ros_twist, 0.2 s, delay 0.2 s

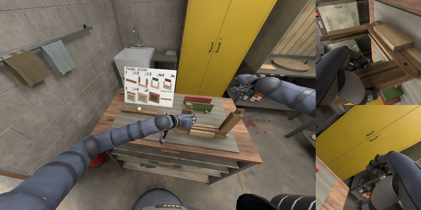R 590 -518 297, 33 -35 -88, 92 -8 38, 68, tips 15 5 124, 21 88 125, 4 88 125, -13 89 122, -27 89 109. L 494 -200 163, 76 -31 -57, 40 92 3, 43, tips 14 -17 124, 21 -77 125, 4 -73 125, -12 -74 121, -27 -87 110. Base. Head -5 46. Camera 131 -8 677, 69 -6 -72, -9 -100 0

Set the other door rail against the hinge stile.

right_twist: {linear: {x: 0.000, y: 0.000, z: 0.000}, angular: {x: 0.00, y: 0.00, z: 0.00}}
right_gripper: {position: 0.069}
right_thumb: {thumb_x: 0.000, thumb_y: 0.000, thumb_z: 0.000}
right_index: {index_x: 0.000, index_y: 0.000, index_z: 0.000}
right_middle: {middle_x: 0.000, middle_y: 0.000, middle_z: 0.000}
right_ring: {ring_x: 0.000, ring_y: 0.000, ring_z: 0.000}
right_little: {little_x: 0.000, little_y: 0.000, little_z: 0.000}
left_twist: {linear: {x: 0.000, y: 0.000, z: 0.000}, angular: {x: 0.00, y: 0.00, z: 0.00}}
left_gripper: {position: 0.038}
left_thumb: {thumb_x: -0.005, thumb_y: 0.165, thumb_z: 0.045}
left_index: {index_x: 0.000, index_y: -0.100, index_z: 0.020}
left_middle: {middle_x: 0.000, middle_y: -0.040, middle_z: 0.010}
left_ring: {ring_x: -0.003, ring_y: -0.031, ring_z: 0.006}
left_little: {little_x: 0.000, little_y: 0.000, little_z: 0.000}
cmd_vel: {linear: {x: 0.000, y: 0.000}, angular: {z: 0.00}}
head: {pan: 0.00, tilt: 0.00}
